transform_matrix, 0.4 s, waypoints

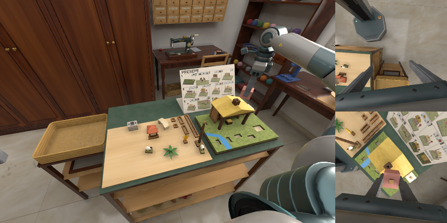R 467 -682 1061, -1 1 -100, 48 -87 -1, 49. L 462 316 1150, 0 0 -100, 0 100 0, 128. Base. Head -27 41. Camera 129 -39 1448, 67 -34 -66, -45 -89 0
right matrix: 0.875 0.485 -0.007 0.467 0.485 -0.875 0.007 -0.682 -0.003 -0.009 -1.000 1.061; gripper: 0.049
left matrix: -1.000 -0.002 -0.002 0.462 -0.002 1.000 0.000 0.316 0.002 0.000 -1.000 1.150; gripper: 0.128
base: 0.000 0.000 0.000
head: -0.471 0.724

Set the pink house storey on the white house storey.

right matrix: 1.000 0.009 -0.006 0.485 0.009 -1.000 -0.002 -0.781 -0.006 0.002 -1.000 1.013; gripper: 0.038
left matrix: -1.000 -0.002 -0.003 0.462 -0.002 1.000 0.000 0.316 0.003 0.000 -1.000 1.150
